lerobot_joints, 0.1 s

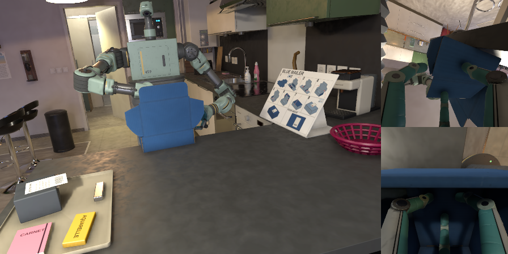R joints 80 24 -105 108 -131 89 87, 422 -72 18, 0 0 -100, -90 44 1, 50, tips 0 -33 146, 29 16 147, -28 17 147. L joints -8 39 -15 118 -88 53 51, 355 103 77, 30 -94 -16, 61 32 -73, 78, tips 0 47 146, 40 -23 146, -41 -24 147. Torso joints 477. Base. Camera 1639 -141 451, -94 19 -30, 22 97 -9
{"right_j1.pos": 79.6, "right_j2.pos": 24.1, "right_j3.pos": -104.6, "right_j4.pos": 108.0, "right_j5.pos": -131.4, "right_j6.pos": 89.4, "right_j7.pos": 87.1, "right_grip.pos": 35, "right_thumb_x.pos": 0.0, "right_thumb_y.pos": -32.7, "right_thumb_z.pos": 146.3, "right_index_x.pos": 28.9, "right_index_y.pos": 16.1, "right_index_z.pos": 146.6, "right_middle_x.pos": -28.1, "right_middle_y.pos": 16.6, "right_middle_z.pos": 146.6, "left_j1.pos": -7.9, "left_j2.pos": 39.3, "left_j3.pos": -15.2, "left_j4.pos": 118.0, "left_j5.pos": -88.0, "left_j6.pos": 53.5, "left_j7.pos": 50.6, "left_grip.pos": 55, "left_thumb_x.pos": 0.0, "left_thumb_y.pos": 47.0, "left_thumb_z.pos": 146.3, "left_index_x.pos": 40.0, "left_index_y.pos": -23.1, "left_index_z.pos": 146.2, "left_middle_x.pos": -41.4, "left_middle_y.pos": -24.0, "left_middle_z.pos": 146.7, "t1.pos": 476.9, "forward.pos": 0.0, "left.pos": 0.0, "turn_left.pos": 0.0}

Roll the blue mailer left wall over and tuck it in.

{"right_j1.pos": 78.7, "right_j2.pos": 24.2, "right_j3.pos": -105.3, "right_j4.pos": 108.0, "right_j5.pos": -132.7, "right_j6.pos": 88.8, "right_j7.pos": 87.9, "right_grip.pos": 35, "right_thumb_x.pos": 0.0, "right_thumb_y.pos": -32.9, "right_thumb_z.pos": 146.4, "right_index_x.pos": 30.8, "right_index_y.pos": 22.2, "right_index_z.pos": 149.3, "right_middle_x.pos": -24.9, "right_middle_y.pos": 13.8, "right_middle_z.pos": 146.7, "left_j1.pos": -8.0, "left_j2.pos": 40.2, "left_j3.pos": -15.9, "left_j4.pos": 121.1, "left_j5.pos": -92.0, "left_j6.pos": 50.8, "left_j7.pos": 44.1, "left_grip.pos": 54, "left_thumb_x.pos": 0.0, "left_thumb_y.pos": 47.0, "left_thumb_z.pos": 147.3, "left_index_x.pos": 40.3, "left_index_y.pos": -23.2, "left_index_z.pos": 146.2, "left_middle_x.pos": -39.8, "left_middle_y.pos": -23.3, "left_middle_z.pos": 146.6, "t1.pos": 476.4, "forward.pos": 0.0, "left.pos": 0.1, "turn_left.pos": 0.0}
